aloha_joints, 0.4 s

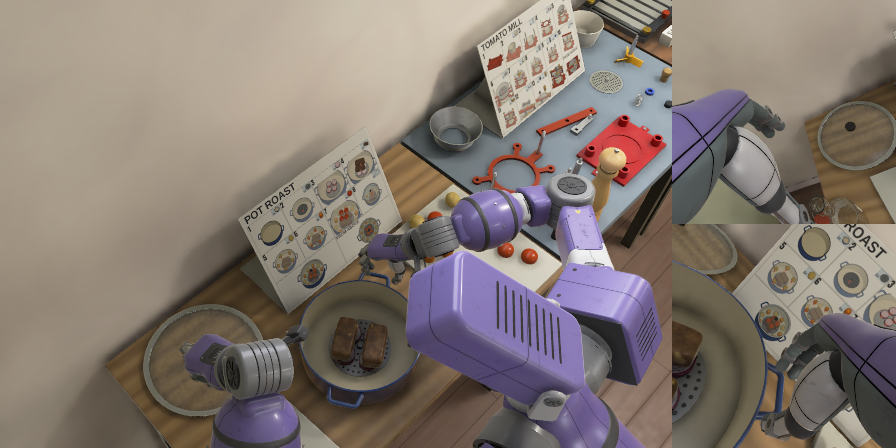R joints 94 62 -68 125 47 -72 56, 505 -191 852, 1 0 -100, 99 14 1, 48, tips 15 15 124, 24 78 126, 6 78 126, -10 40 66. L joints 126 53 -40 103 74 -115 38, 499 274 1167, 0 0 -100, -100 0 0, 96, tips 15 12 123, 23 -106 124, 6 -106 125, -10 -40 67. Torso joints 338. Base. Camera 86 533 2196, 35 -47 -81, -81 -59 -1
[2.192, 0.924, -0.691, 1.804, 1.297, -2.007, 0.664, 1.00, 0.015, 0.012, 0.123, 0.023, -0.106, 0.124, 0.006, -0.106, 0.125, -0.010, -0.040, 0.067, 1.644, 1.088, -1.192, 2.190, 0.823, -1.255, 0.981, 0.50, 0.015, 0.015, 0.124, 0.024, 0.078, 0.126, 0.006, 0.078, 0.126, -0.010, 0.040, 0.066, 0.338, 0.000, 0.000, 0.000]

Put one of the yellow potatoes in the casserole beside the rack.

[2.192, 0.924, -0.692, 1.803, 1.296, -2.007, 0.663, 1.00, 0.015, 0.012, 0.123, 0.023, -0.106, 0.124, 0.005, -0.106, 0.125, -0.010, -0.040, 0.066, 1.583, 1.307, -1.129, 2.129, 0.892, -1.137, 0.942, 0.49, 0.015, 0.015, 0.124, 0.024, 0.078, 0.126, 0.006, 0.077, 0.126, -0.010, 0.040, 0.066, 0.338, 0.000, 0.000, 0.000]
